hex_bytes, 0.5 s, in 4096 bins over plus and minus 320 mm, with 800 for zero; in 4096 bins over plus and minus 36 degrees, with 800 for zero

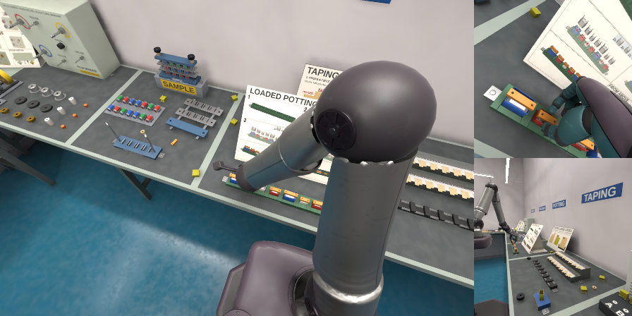R 51 685 350, -3 100 -7, 32 7 95, 8, tips 15 30 124, 15 62 125, 6 44 73, -10 40 64, -21 39 58. Base. Head 20 57. Camera 741, 0 84 55, 100 0 0

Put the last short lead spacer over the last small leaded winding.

8DB82570B7F17AB67ADD58007EC800802816800800801809800800800802800806800800800800800
